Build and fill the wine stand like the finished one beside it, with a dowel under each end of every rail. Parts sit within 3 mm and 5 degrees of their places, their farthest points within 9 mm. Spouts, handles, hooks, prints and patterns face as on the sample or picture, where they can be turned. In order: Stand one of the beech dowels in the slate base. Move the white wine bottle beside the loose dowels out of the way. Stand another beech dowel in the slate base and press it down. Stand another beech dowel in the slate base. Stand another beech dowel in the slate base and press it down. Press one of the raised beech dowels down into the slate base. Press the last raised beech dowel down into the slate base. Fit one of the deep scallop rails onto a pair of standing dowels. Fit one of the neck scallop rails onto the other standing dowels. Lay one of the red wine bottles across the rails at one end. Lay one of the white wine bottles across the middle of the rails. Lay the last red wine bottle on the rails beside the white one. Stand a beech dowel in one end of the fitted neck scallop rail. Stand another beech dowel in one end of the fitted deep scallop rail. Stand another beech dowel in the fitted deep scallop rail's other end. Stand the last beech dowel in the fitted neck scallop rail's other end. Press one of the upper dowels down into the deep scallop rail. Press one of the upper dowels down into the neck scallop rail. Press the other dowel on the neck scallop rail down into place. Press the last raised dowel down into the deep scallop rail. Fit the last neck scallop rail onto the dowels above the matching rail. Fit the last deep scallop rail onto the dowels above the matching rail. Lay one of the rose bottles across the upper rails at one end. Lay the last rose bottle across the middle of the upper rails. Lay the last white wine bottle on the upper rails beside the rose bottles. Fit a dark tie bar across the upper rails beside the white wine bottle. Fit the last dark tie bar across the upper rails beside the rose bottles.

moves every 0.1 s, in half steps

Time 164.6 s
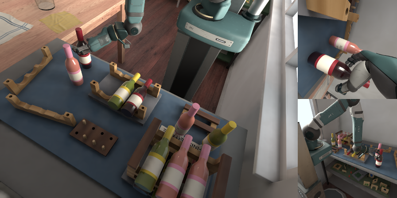C554 R444626401417540538458500409070t515504624i524589625m506589625e507510410

R503572500510494518500
R501554499506496511500
R500534500503498506500
R500516500500500503500
hold
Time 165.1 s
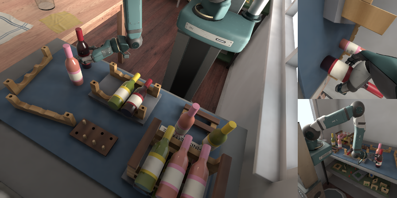C554 R444636401413532538460500408070t515504624i524589625m506589625e499526408

hold
Rt500505500i500495500m500496500
Rt500506500i500494500m500495500
Rt500506500i500494500m500495500
Rt500505500i500494500m500495500
Rt500505500i500494500m500495500
